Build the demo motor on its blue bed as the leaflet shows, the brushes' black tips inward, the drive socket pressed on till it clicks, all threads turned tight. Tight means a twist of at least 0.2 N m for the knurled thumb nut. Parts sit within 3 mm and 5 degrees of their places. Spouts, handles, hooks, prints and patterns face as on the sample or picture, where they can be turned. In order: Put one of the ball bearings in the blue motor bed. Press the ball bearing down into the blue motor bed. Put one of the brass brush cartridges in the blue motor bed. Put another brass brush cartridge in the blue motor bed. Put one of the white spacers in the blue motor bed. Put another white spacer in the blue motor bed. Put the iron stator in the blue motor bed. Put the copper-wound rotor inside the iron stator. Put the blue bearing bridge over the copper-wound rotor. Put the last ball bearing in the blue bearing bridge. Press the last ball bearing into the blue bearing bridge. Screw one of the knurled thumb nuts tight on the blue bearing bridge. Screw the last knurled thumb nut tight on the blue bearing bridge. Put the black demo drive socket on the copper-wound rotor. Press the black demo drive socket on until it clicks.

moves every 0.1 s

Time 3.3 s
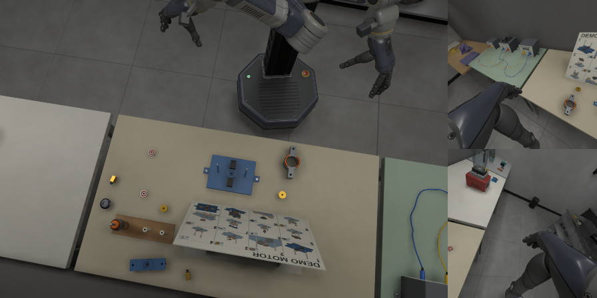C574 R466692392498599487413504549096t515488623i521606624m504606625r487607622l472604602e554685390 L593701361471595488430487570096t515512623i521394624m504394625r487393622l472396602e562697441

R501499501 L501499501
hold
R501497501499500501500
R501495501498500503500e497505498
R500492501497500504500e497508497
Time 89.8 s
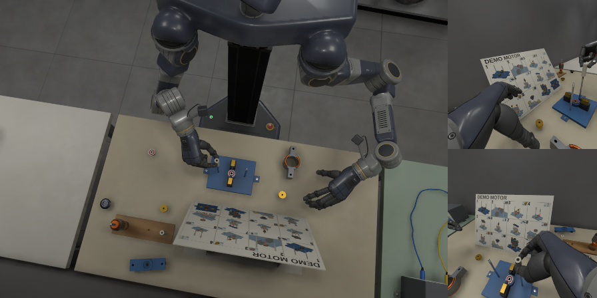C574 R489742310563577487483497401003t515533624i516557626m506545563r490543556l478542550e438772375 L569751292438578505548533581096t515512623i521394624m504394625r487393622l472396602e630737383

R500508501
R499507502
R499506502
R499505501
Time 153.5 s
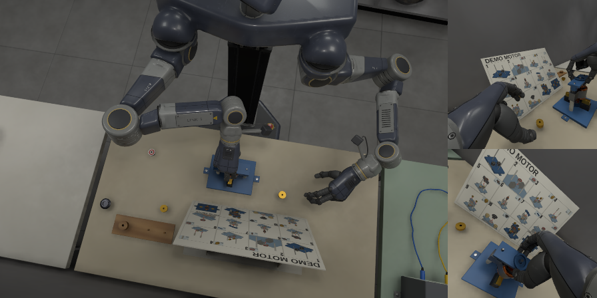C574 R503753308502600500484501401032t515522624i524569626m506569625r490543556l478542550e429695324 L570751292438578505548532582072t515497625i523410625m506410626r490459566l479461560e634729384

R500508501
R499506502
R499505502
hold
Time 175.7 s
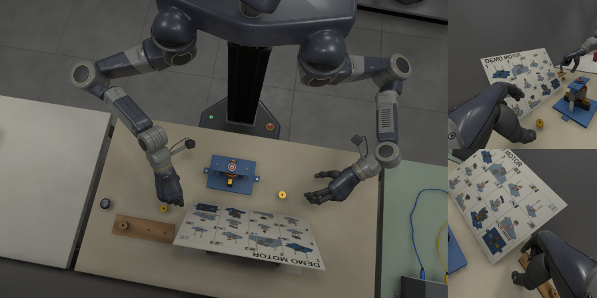C574 R457761284504599483527483405025t515518624i515574625m506543574r490540566l478539560e391720372 L569751292438578505548532582072t515497625i523410625m506410626r490459566l479461560e634729384

R463522479511511502500t501511499i501490498m500500498r500500498l501500498
R468525482510511502500t499497500i499504500m500500501r500500501l501500500
R475528487508510502500e505502487
R487524494504506501500t499494501l500500501e504504492
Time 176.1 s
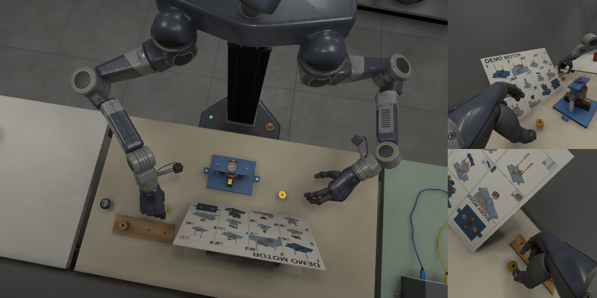C574 R443773276500600499512499401022t515521624i515573625m506543574r490540566l479539559e392720367 L569751292438578505548532582072t515497625i523410625m506410626r490459566l479461560e634729384

R496517499
R500508501
hold
hold
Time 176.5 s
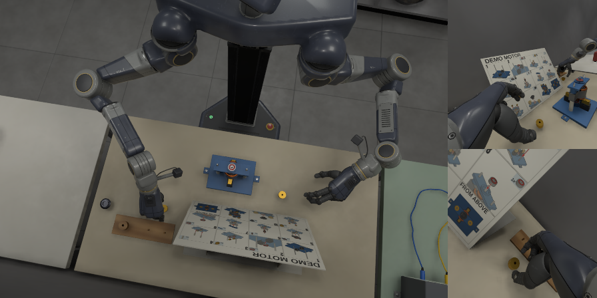C574 R442777276500600499510499400026t515518625i515575625m506543574r490540566l479539559e393722367 L569751292438578505548532582072t515497625i523410625m506410626r490459566l479461560e634729384

hold
hold
hold
R501499501
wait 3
R500504502501501500500
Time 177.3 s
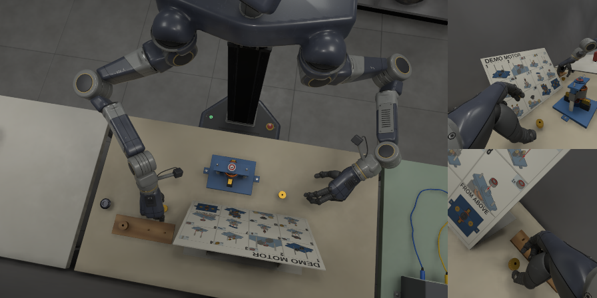C574 R442777276500600499510499401026t515518625i515575625m506543574r490540566l479539559e393722367 L569751292438578505548532582072t515497625i523410625m506410626r490459566l479461560e634729384

R500508502
R500511501
R500511501
R500509501
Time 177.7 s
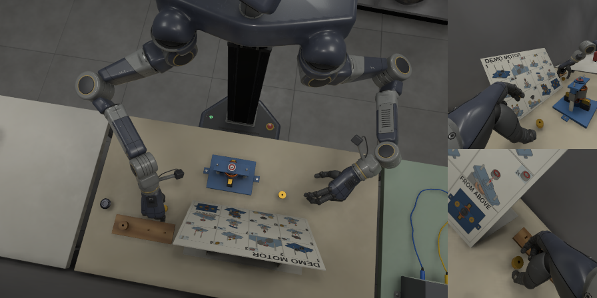C574 R442782276500600500509500400026t515518625i515575625m506543574r490540566l479539559e394724367 L569751292438578505548532582072t515497625i523410625m506410626r490459566l479461560e634729384

R500506501
R500503501
R500501501
hold
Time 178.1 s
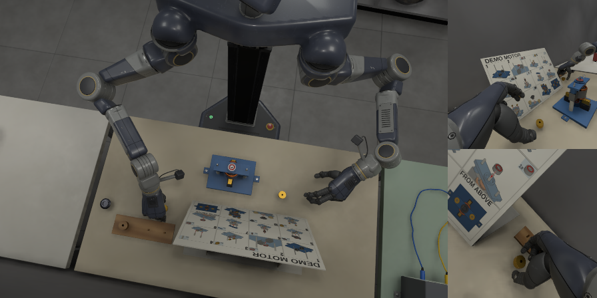C574 R442784276500600500509500400026t515518625i515575625m506543574r490540566l479539559e394725367 L569751292438578505548532582072t515497625i523410625m506410626r490459566l479461560e634729384

hold
Rt500506500i500497500
Ri500496500
Rt500506500i500496500
Rt500505500i500496500
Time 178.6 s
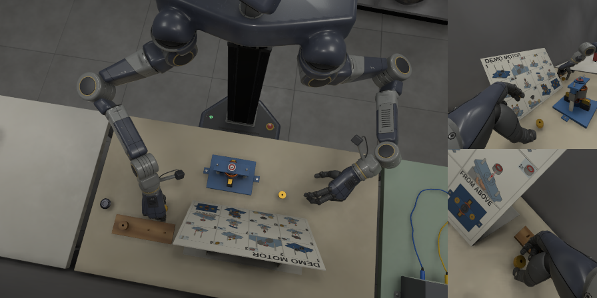C574 R442784276500600500509500400019t515524625i515572625m506543574r490540566l479539559e394725367 L569751292438578505548532582072t515497625i523410625m506410626r490459566l479461560e634729384

Rt500505500i500496500
Rt500505500i500496500
Rt500505500i500496500
Rt500502500i500496500
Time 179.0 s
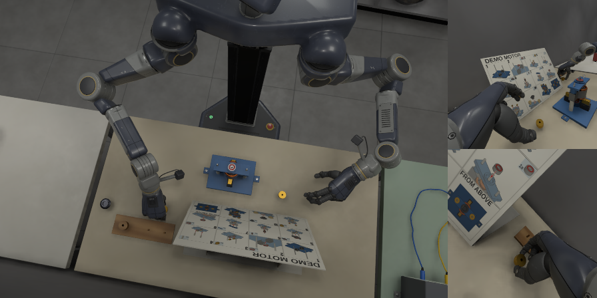C574 R442784276500600500509500400012t515529625i515568625m506543574r490540566l479539559e394725367 L569751292438578505548532582072t515497625i523410625m506410626r490459566l479461560e634729384

Rt500503499i500498500
Rt501508497i501493498m500501498r500500498l500500499
Rt501513496i501488497m500500497r500500497l500500497
Rt501514496i502486496m500500497l501500497
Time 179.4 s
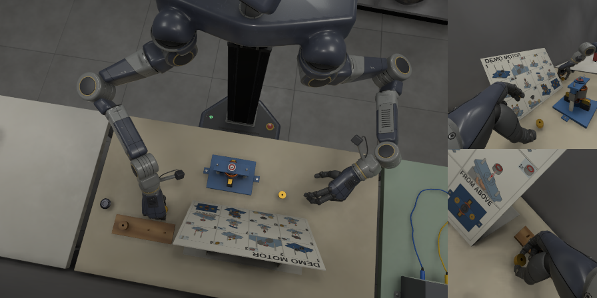C574 R442784276500600500509500400010t515530624i515567625m506543572r490540564l479539557e394725367 L569751292438578505548532582072t515497625i523410625m506410626r490459566l479461560e634729384

Rm500500497r500500497
Rm500500497r500500497l501501497
Rm500500497
Rm500500497r500500497l500500498
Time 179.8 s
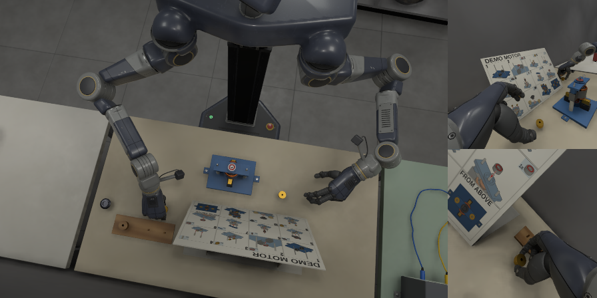C574 R442784276500600500509500400010t515530624i516567625m506543568r491540560l479540554e394725367 L569751292438578505548532582072t515497625i523410625m506410626r490459566l479461560e634729384

Rt502514496m500500497r500500497l500500498
hold
Rm500500497r499501498l500501498
R500498501
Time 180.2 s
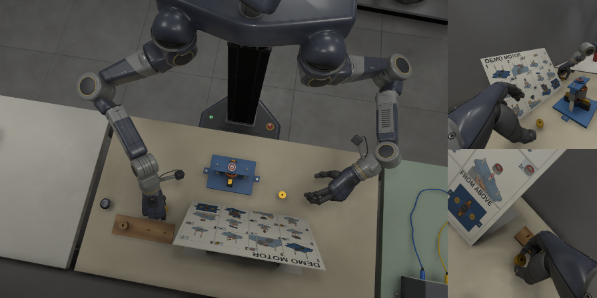C574 R442784276500600500509500400010t515531624i516567625m506543565r490540558l479540552e394725367 L569751292438578505548532582072t515497625i523410625m506410626r490459566l479461560e634729384

R500492501
R502484503m500501499r500501499l500501499
R509475508e497487498
R517466513500499500500e496482497
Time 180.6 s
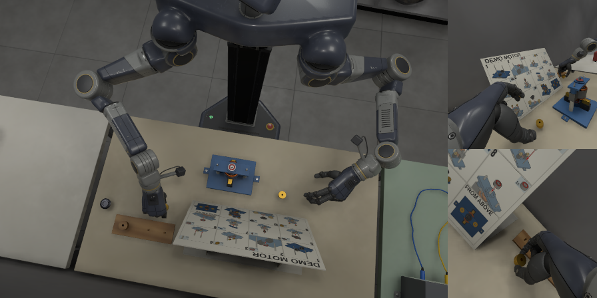C574 R445775278500600500509500400010t515531624i516567625m506544563r490541557l478541551e393722367 L569751292438578505548532582072t515497625i523410625m506410626r490459566l479461560e634729384

R525464518500498500500r500502499e497483495
R531467522e499484492
R533469523500499500500
R533470524500498500500
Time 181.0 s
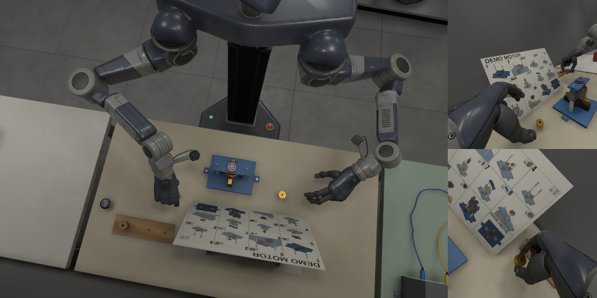C574 R458761287500600500512500401010t515531624i516567625m506544563r490543556l478541551e393715364 L569751292438578505548532582072t515497625i523410625m506410626r490459566l479461560e634729384

R534472525
R534473525
R534473525501498500500e509482477
R535473525e513481473
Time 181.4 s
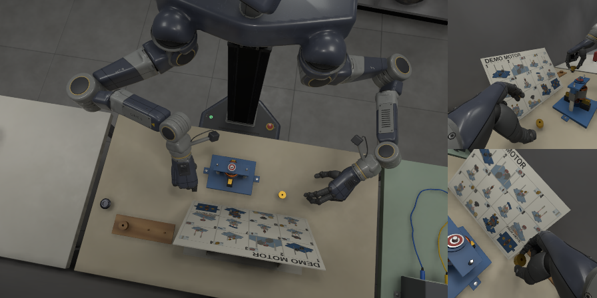C574 R473749298500600500514500401010t515531624i516567625m506544563r490543556l478541551e396709355 L569751292438578505548532582072t515497625i523410625m506410626r490459566l479461560e634729384

R536474525500498500500e516482471
R536477526500498499500e521482470
R533487525500498499500t503513496e522484473
R529498521500498500500e521491475
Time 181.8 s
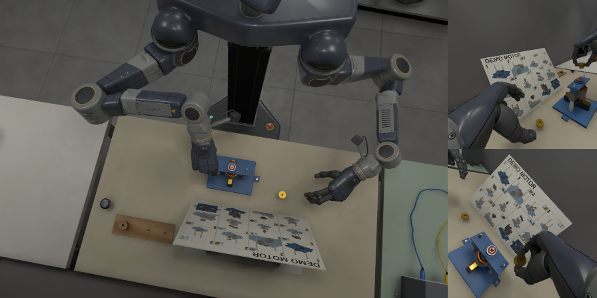C574 R488742308500600499517499401010t515531624i516567625m506544563r490543556l478541551e404701342 L569751292438578505548532582072t515497625i523410625m506410626r490459566l479461560e634729384

R517507513
R505512505
R499509501
hold
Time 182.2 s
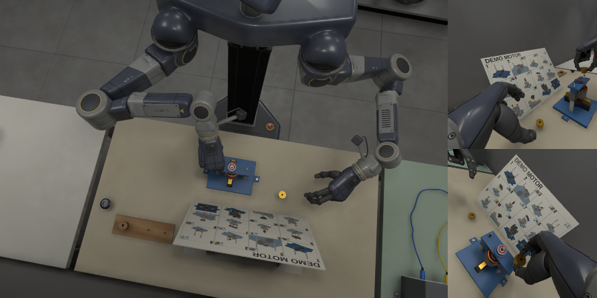C574 R491746310500600500517500402010t516531624i516567625m506544563r490543556l478541551e408702338 L569751292438578505548532582072t515497625i523410625m506410626r490459566l479461560e634729384

hold
hold
R498502504
R497504505499500500500
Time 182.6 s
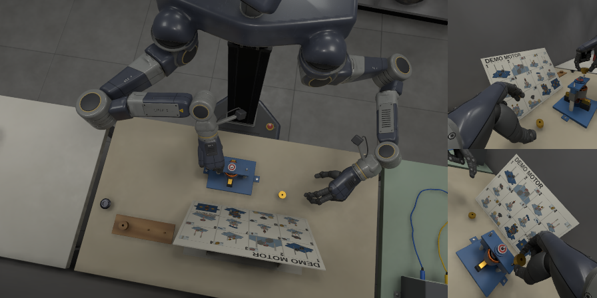C574 R491746311500600500517500402010t516531624i516567625m506544563r490543556l478541551e408702339 L570751292438578505548532582072t515497625i523410625m506410626r490459566l479461560e634729384

R498504504
R499503502499500500500
R499504501
R499504501
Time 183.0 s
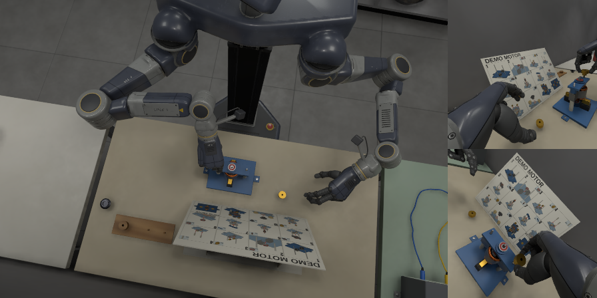C574 R491748311500600499517499402010t516531624i516567625m506544563r490543556l478541551e407704339 L569751292438578505548532582072t515497625i523410625m506410626r490459566l479461560e634729384

hold
hold
hold
R500502502
R500504502
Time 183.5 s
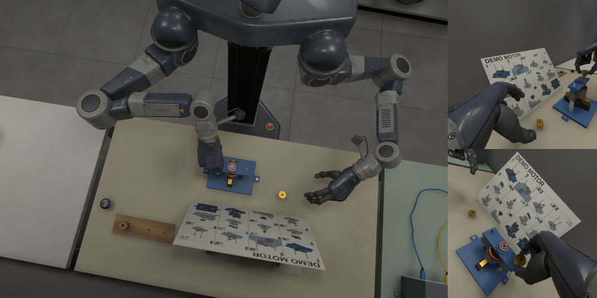C574 R491749311500600499517499402010t516531624i516567625m506544563r490543556l478541551e407704339 L569751292438578505548532582072t515497625i523410625m506410626r490459566l479461560e634729384

R500505501
R499505501
hold
hold
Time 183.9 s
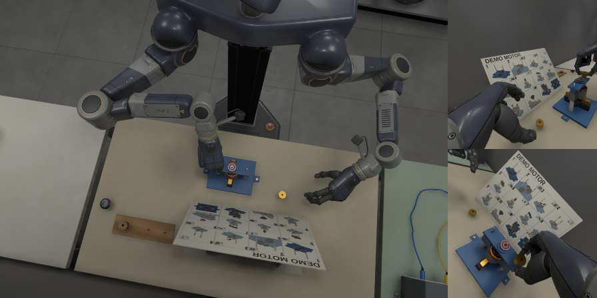C574 R491751311500600498517498402010t516531624i516567625m506544563r490543556l478541551e407705339 L569751292438578505548532582072t515497625i523410625m506410626r490459566l479461560e634729384

R501500498t501510497i501490497
R502499494t500503499i500496499
R501499493t501500500i500502500
R501499493t501501500i500504501
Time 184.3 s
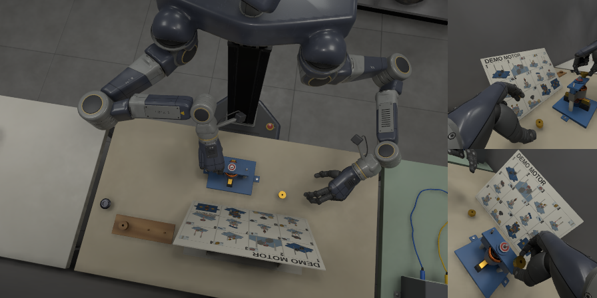C574 R491751310500600499518499402016t516524625i516566625m506544563r490543556l478541551e408705339 L569751292438578505548533582072t515497625i523410625m506410626r490459566l479461560e634729384

R501500493t501501500i500506501
R501500493499500499500t500502499i500506500
R501500493t500493499i500512500m500499505r500498504l500500503
R501500493t500493498m500500506r500499504l500499503
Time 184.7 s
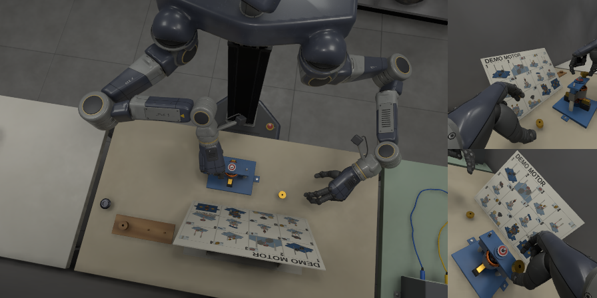C574 R492751307500600499518499402029t515515625i516574625m506544564r490542557l478541551e408706339 L569751292438578505548532582072t515497625i523410625m506410626r490459566l479461560e634729384

R506500493t500495498m500500506r500498507l501498506
R510500493t500499499i499503500m500500506r500499504l500499504e512496490
R510499491t501503500m500499505r500500503l500500503
R507498489t501505500r500500502l500500502
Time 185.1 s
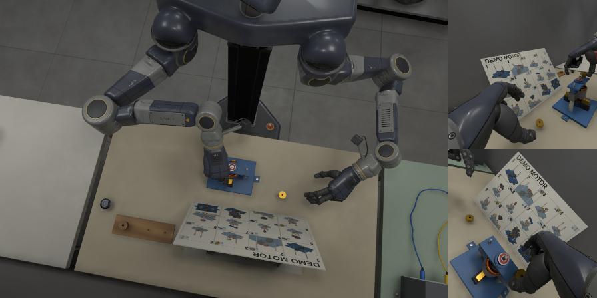C574 R495751304500600499518499402042t517505624i515581625m506543573r490541563l478540557e411705335 L570751292438578505548533582072t515497625i523410625m506410626r490459566l479461560e634729384

R501499487t500508500r500500502
R495500487t498509500r500500502
R489500490t495510500r500500502l500500501
R485499495t493508500r500499501
